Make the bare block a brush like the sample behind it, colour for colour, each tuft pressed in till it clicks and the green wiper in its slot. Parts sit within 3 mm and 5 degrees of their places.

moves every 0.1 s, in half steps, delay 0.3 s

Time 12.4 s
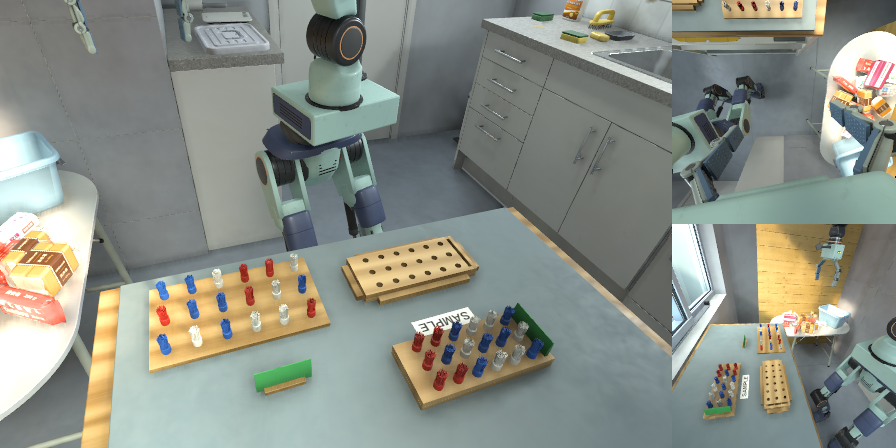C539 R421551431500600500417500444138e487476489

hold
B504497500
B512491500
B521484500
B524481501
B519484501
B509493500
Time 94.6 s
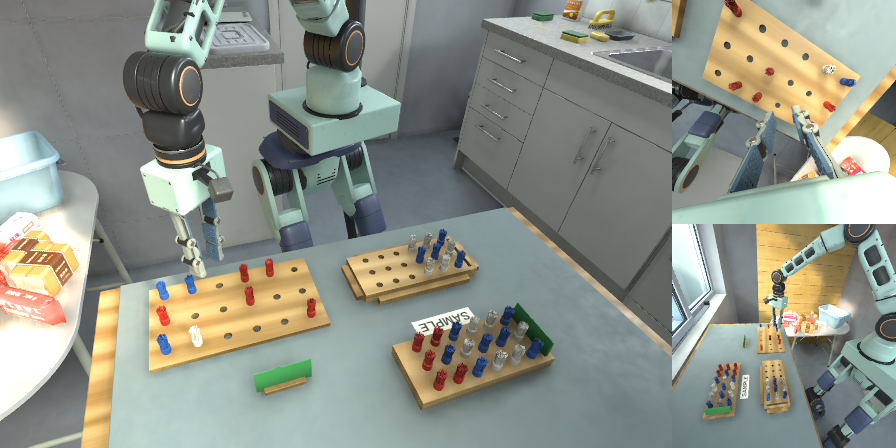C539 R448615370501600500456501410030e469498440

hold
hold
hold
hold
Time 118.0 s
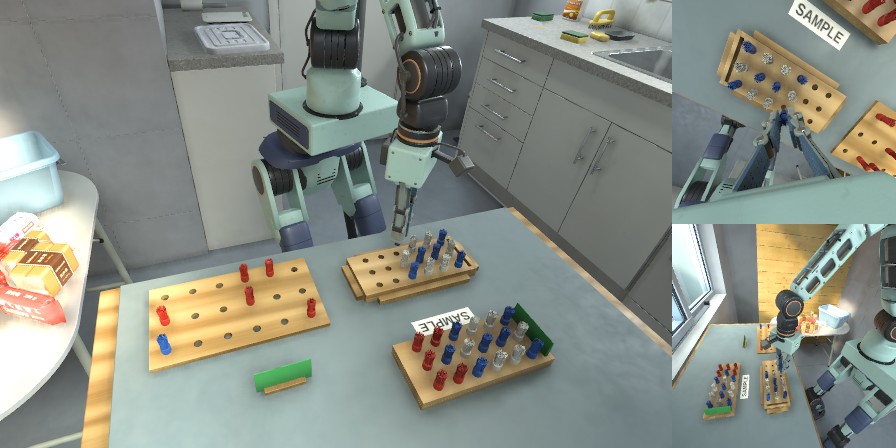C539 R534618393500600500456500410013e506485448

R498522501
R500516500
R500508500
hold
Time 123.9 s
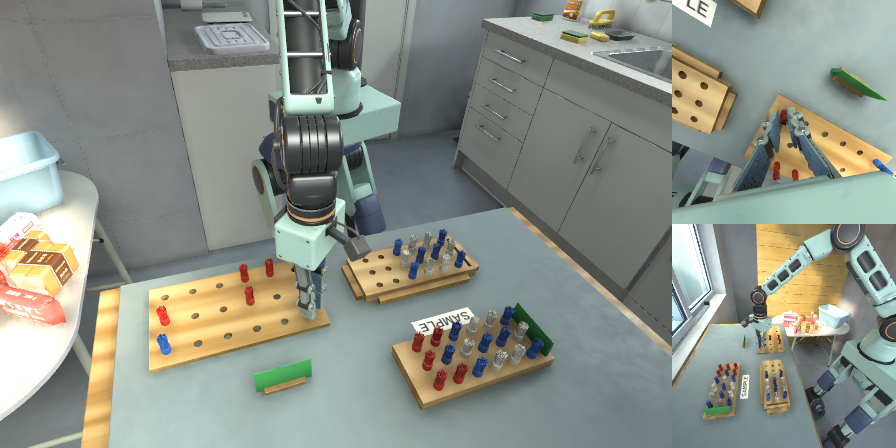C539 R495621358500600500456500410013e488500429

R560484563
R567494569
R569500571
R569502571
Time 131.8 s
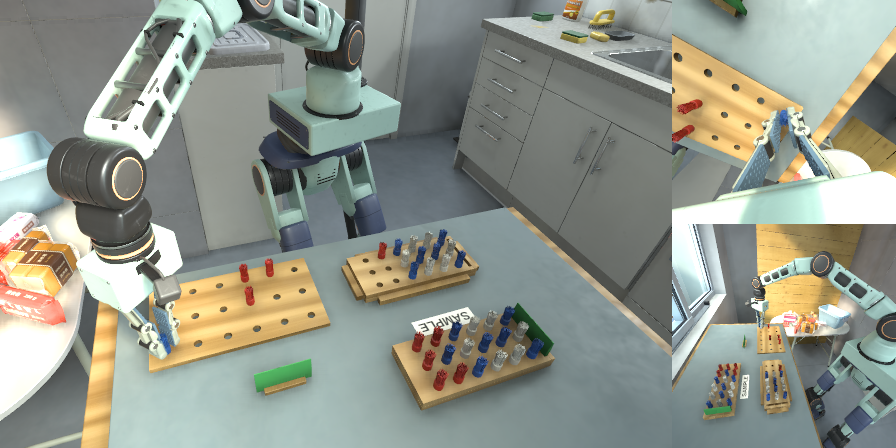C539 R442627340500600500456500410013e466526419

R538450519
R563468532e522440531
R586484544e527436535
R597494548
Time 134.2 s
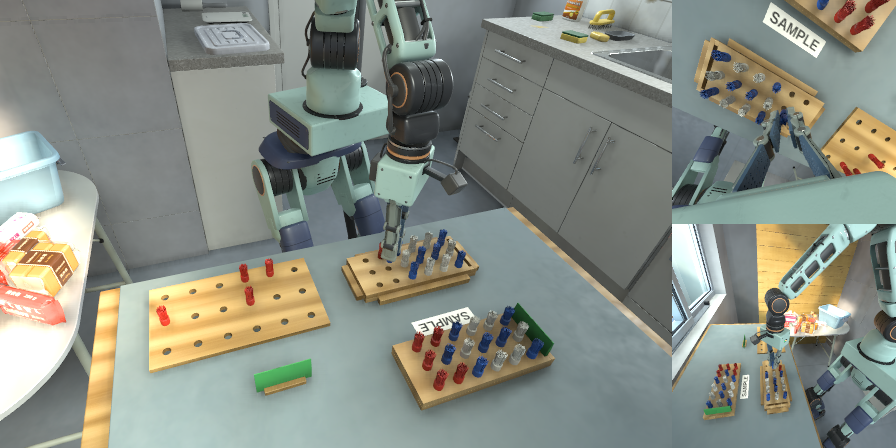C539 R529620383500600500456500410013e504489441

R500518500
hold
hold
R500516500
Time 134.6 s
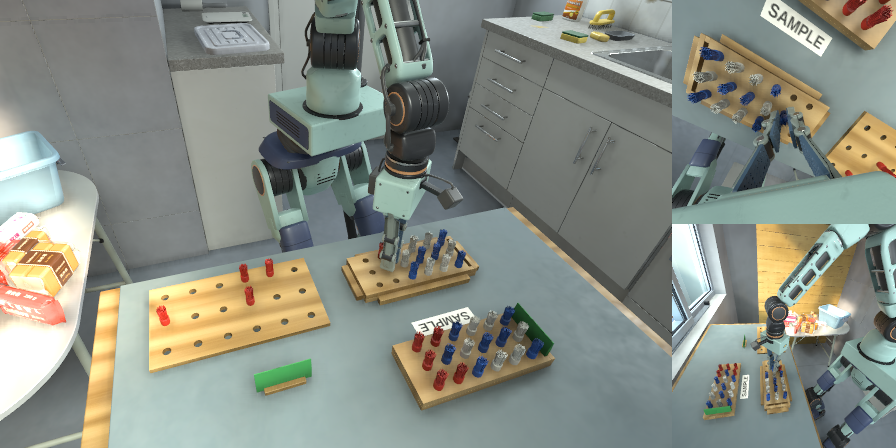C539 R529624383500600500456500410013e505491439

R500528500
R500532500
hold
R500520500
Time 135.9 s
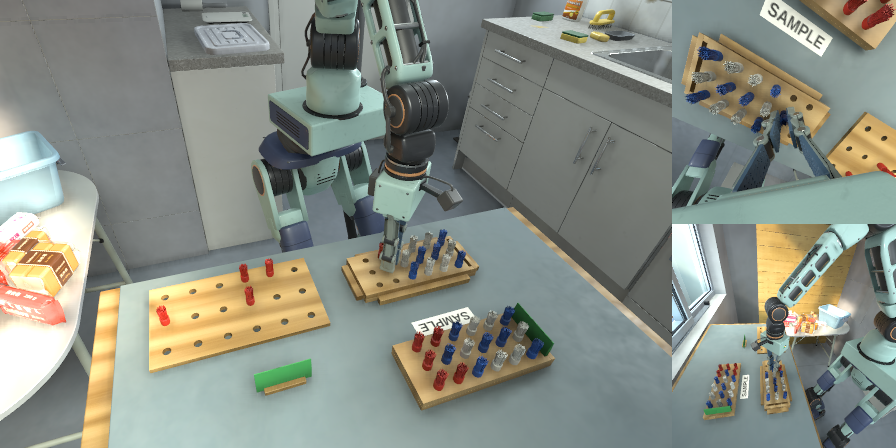C539 R529625383500600500456500410018e505491438

hold
R500486500
R500460500e488484520
R489448499
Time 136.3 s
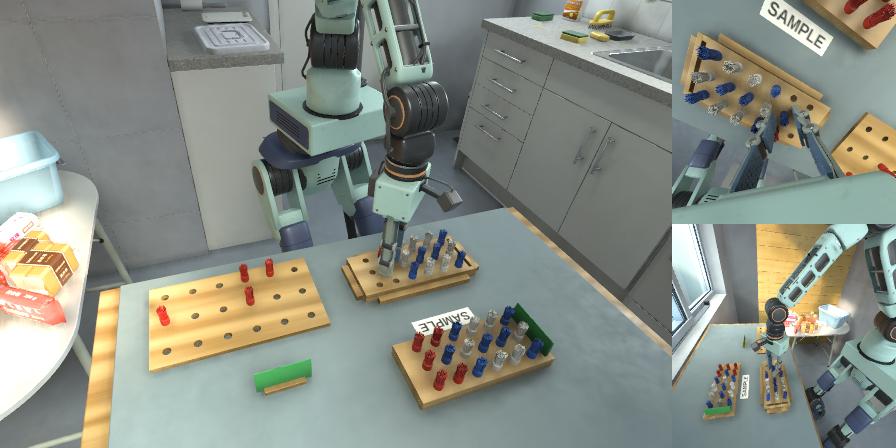C539 R529625383500600500456500410030e505491438

R472458500
R449474497
R425486495
R409494495
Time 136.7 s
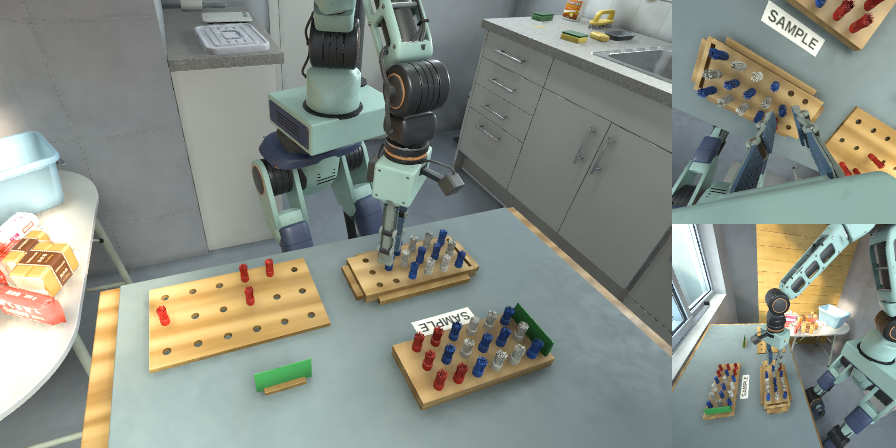C539 R526616383500600500456500410030e502487444

R407498495
R405500493
R407500495
R408502496
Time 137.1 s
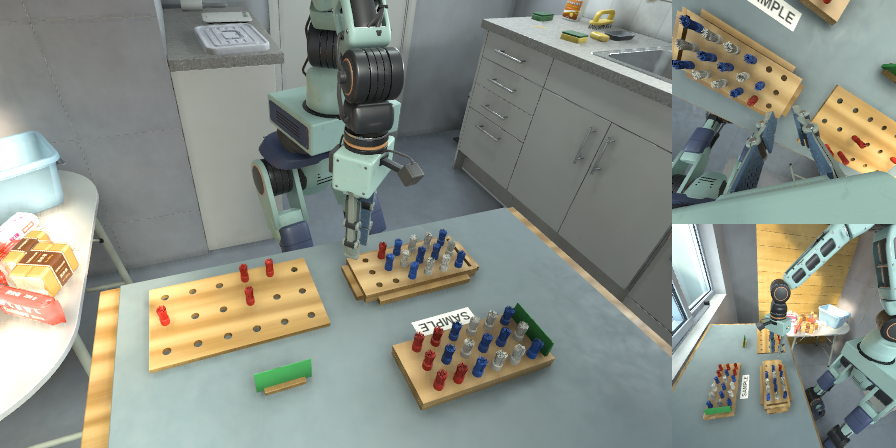C539 R506614381500600500456500410030e494486447

R407500495
R415506496
R431516496
R449522497
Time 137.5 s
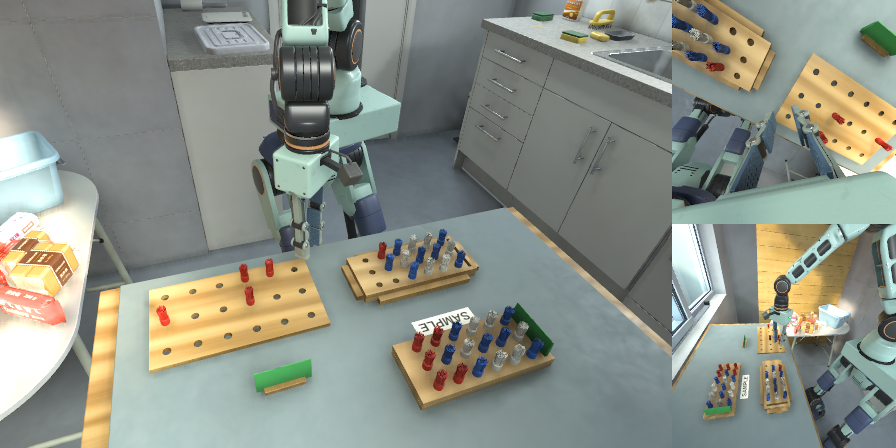C539 R485614381500600500456500410030e487487448

R470522498
R486514498
R494506499
hold
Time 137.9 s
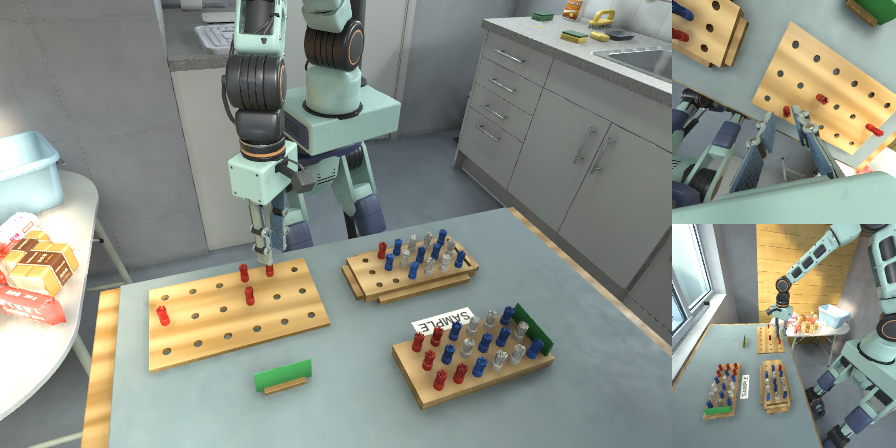C539 R476618380500600500456500410030e481489445

hold
hold
R500522500
R502540499
R502540499
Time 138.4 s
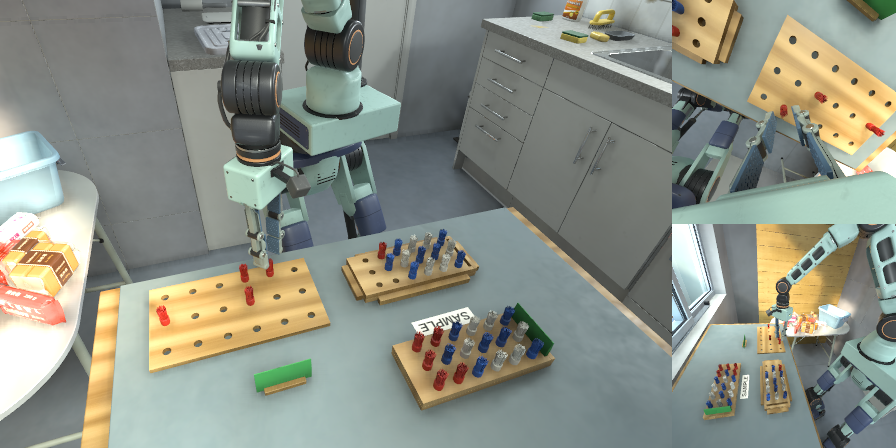C539 R475619380500600500456500410030e481489445

R500526500
R501514502
R500506500
hold
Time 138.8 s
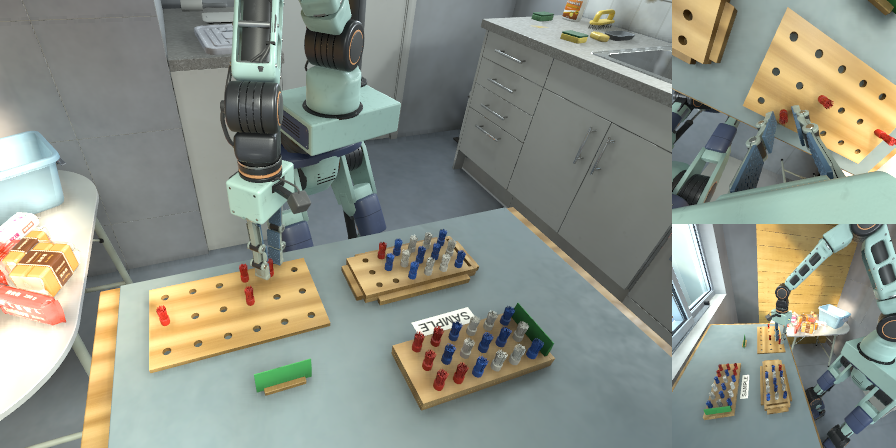C539 R475627380500600500456500410030e480493441

hold
R500500500500500500470
hold
hold
hold
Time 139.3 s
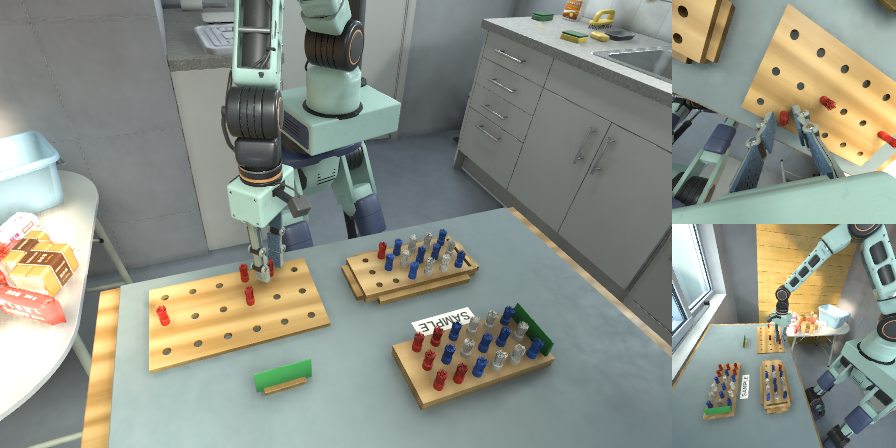C539 R475627380500600500456500410030e480493440

hold
hold
hold
hold
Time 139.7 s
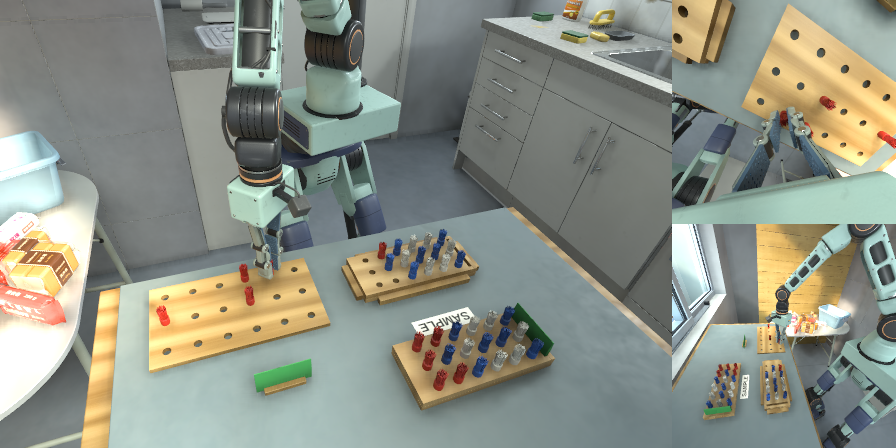C539 R475627380500600500456500410013e480493440

R500470500
R503442500
R517438499
R537452499
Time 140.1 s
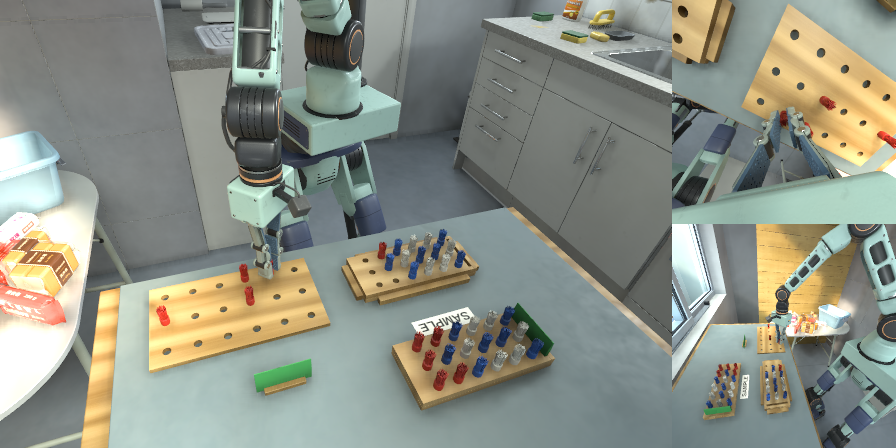C539 R475627380500600500456500410013e480492442

R566470494
R589486493
R601496492
R601498492
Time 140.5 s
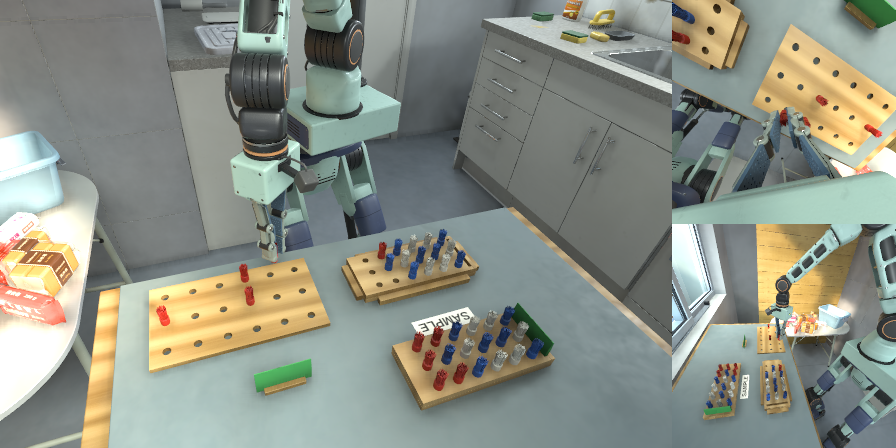C539 R481614380500600500456500410013e485487447

R598500492
R598500492
R598500492
R596500493
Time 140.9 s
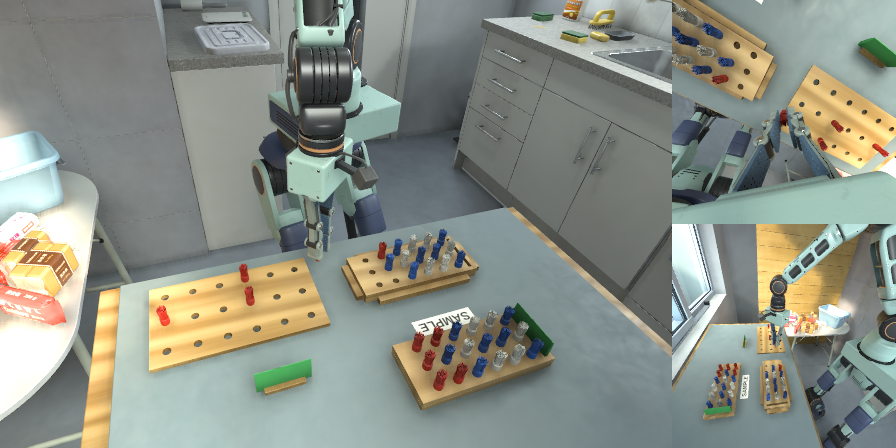C539 R505613377499600500456500410013e494487444

R582504494e524512481
R563508493
R542514498
R523518497
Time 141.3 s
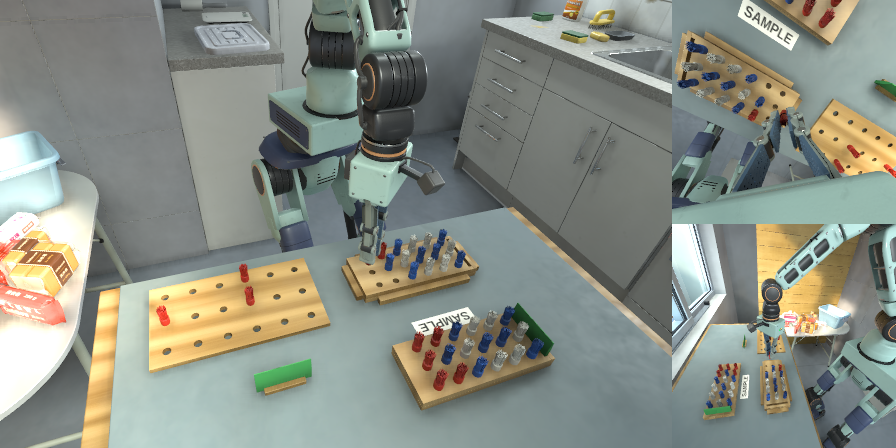C539 R526613376499600500456500410013e502489441

R509524498
R502530499
R500530500
R500528503
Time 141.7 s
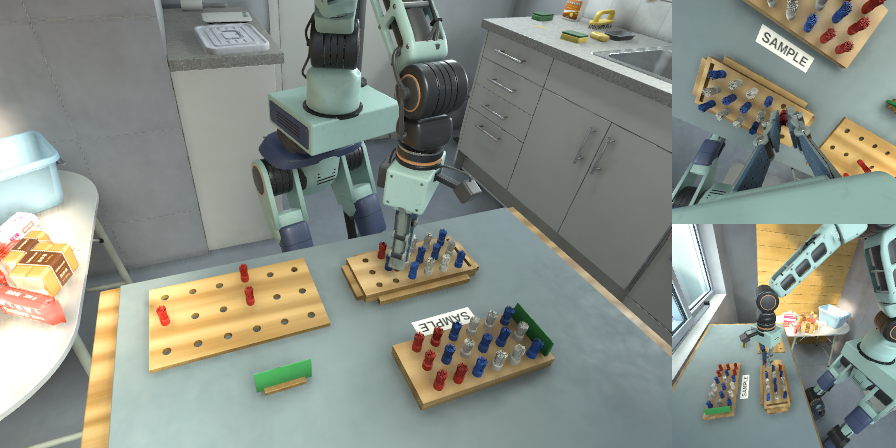C539 R532617375500600500456500410013e504492437

R500522500
R500516500
R500510500
hold
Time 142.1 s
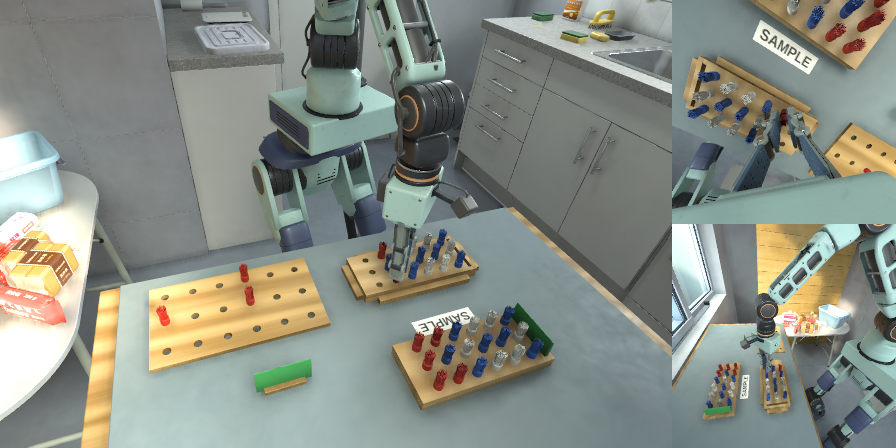C539 R532624375500600500456500410013e505494434

hold
R500516500
R500528500
R500532500
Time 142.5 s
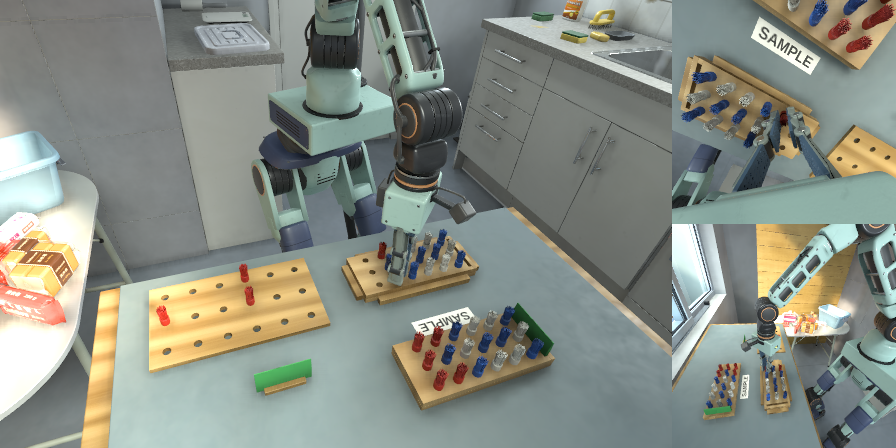C539 R532624375500600500456500410013e505494434

R500532500
R500520500
R500508500
R500504500
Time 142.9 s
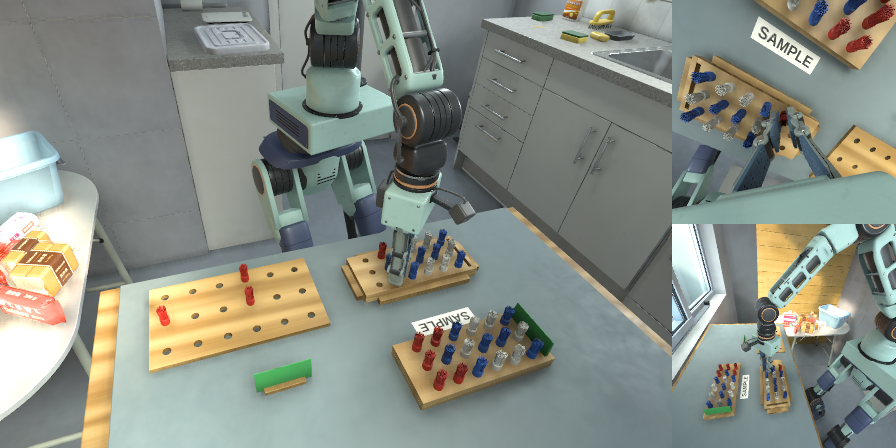C539 R532625375500600500456499410013e505495433

hold
hold
R500504500500500500517
hold
hold
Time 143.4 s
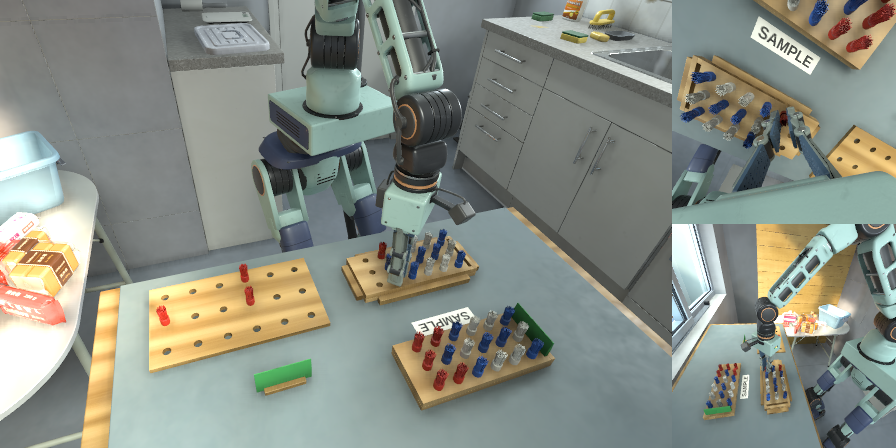C539 R532625375500600500456500410013e505495433

R500500500
R500484500
R500458500
R488446497
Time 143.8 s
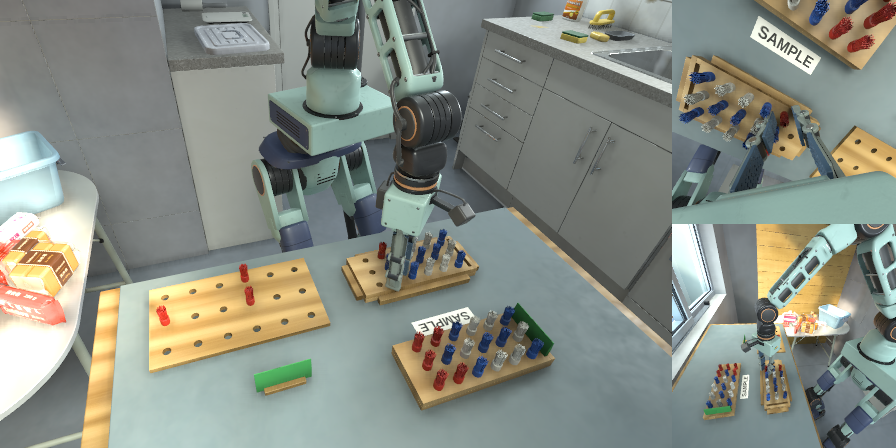C539 R532625375500600500456500410030e505495433

R469456494
R442474487
R412488483
R395494481
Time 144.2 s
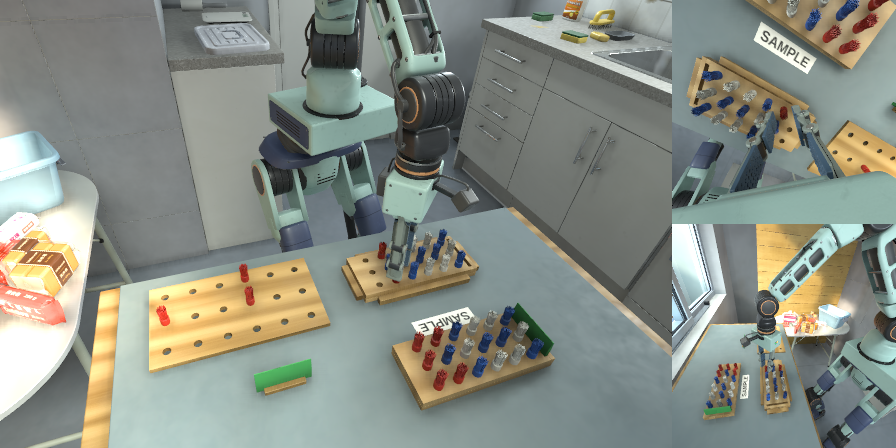C539 R530617375500600500456500410030e503491438

R390498480
R391500479
R391500479
R389500478
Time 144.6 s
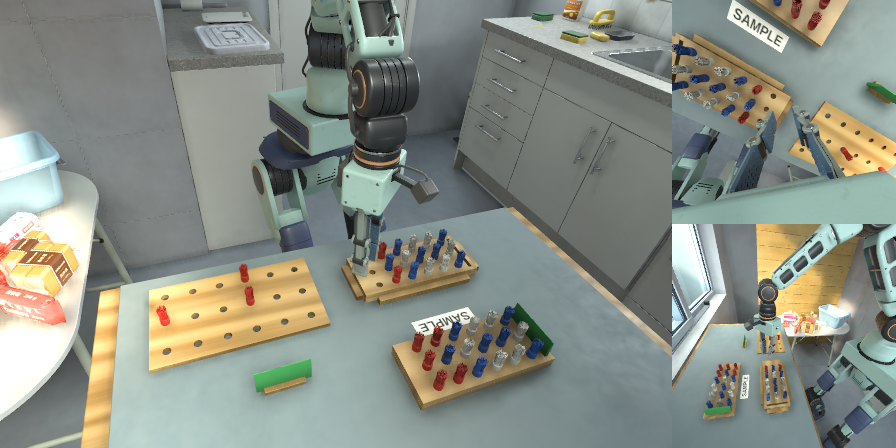C539 R507614371500600500456500410030e494491439

R389500478
R400506480
R419516485
R443522489
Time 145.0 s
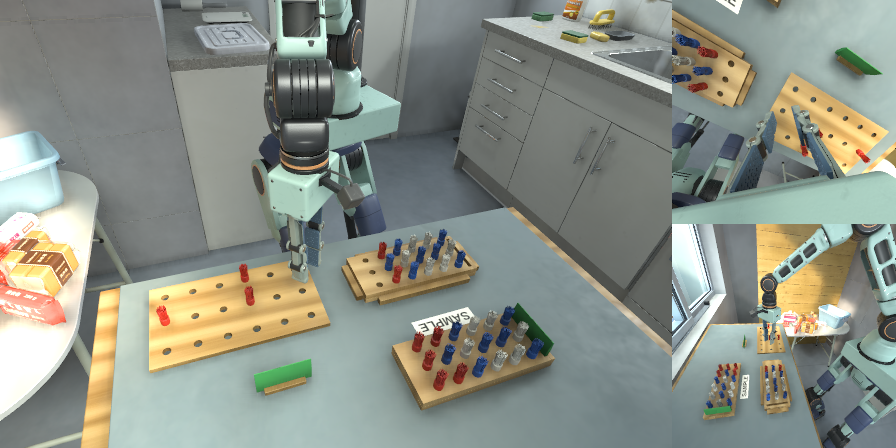C539 R483614366500600500456500410030e484493438

R467522493
R485516497
R494506499
hold
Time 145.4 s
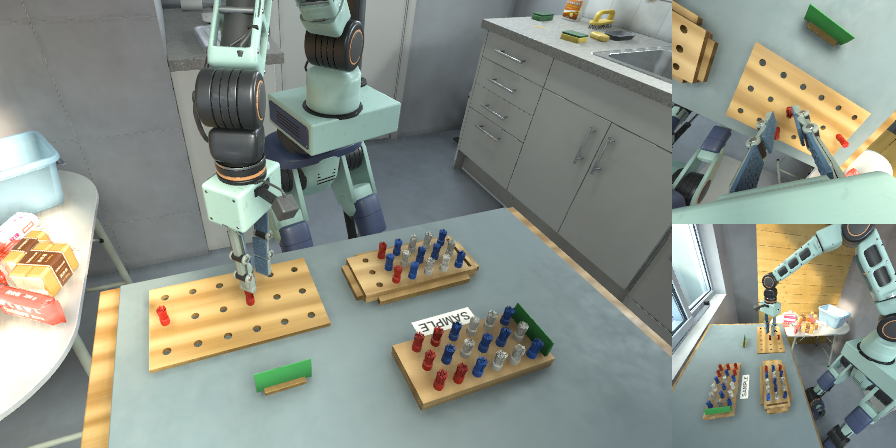C539 R470618364501600500456501410030e478498435

R500500500
hold
R500512500
R500532500
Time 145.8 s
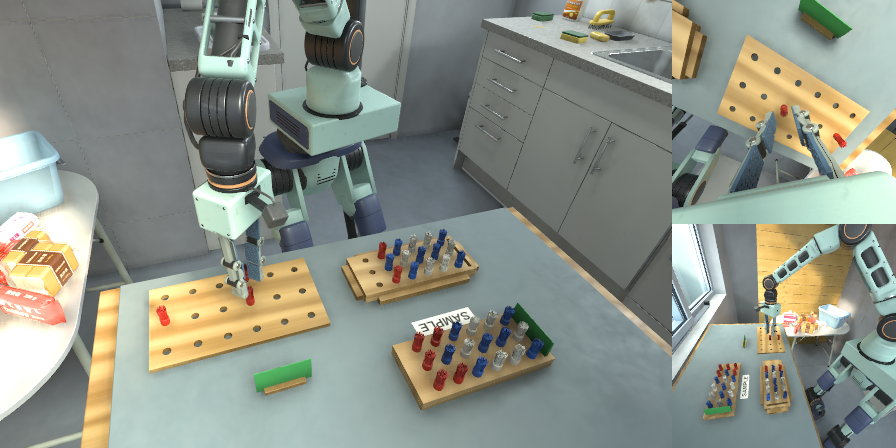C539 R469619364500600500456500410030e477498435

R500542500
R502534499
R502518499
R500508500
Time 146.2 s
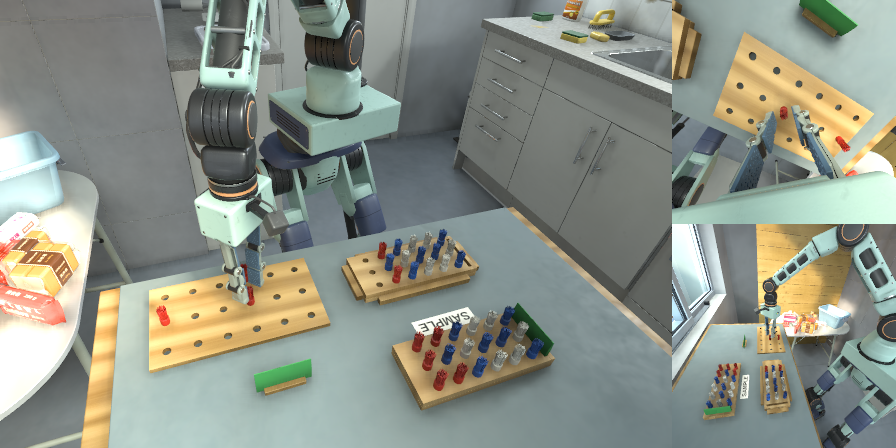C539 R469624364500600500456500410030e477501433

hold
hold
R500500500500500500470
hold
